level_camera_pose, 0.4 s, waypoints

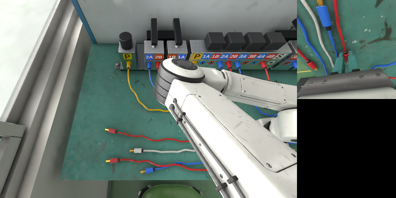R 433 526 58, 24 97 1, -7 1 100, 15. Base. Head 0 67. Camera 543, 0 92 39, 100 0 0
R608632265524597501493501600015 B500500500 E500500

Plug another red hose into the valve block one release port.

R607625266524597502492500600000 E499499
